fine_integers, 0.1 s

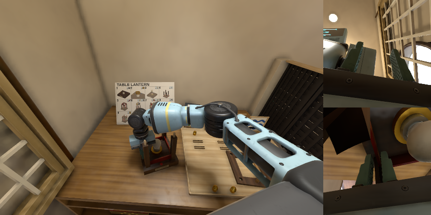R 464 -56 925, -20 -3 -98, 1 -100 2, 16. L 119 266 1051, 48 5 88, 4 100 -7, 52. Base. Camera 104 -26 1455, 78 -25 -57, -30 -95 0
46419,-5608,92451,31017,139,-3108,1585,11851,26590,105061,-614,5001,-547,5157,0,0,0

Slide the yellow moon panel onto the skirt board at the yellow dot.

46454,-5633,95557,31007,132,-3116,1585,11836,26589,105068,-614,4997,-547,5157,-16,16,-3
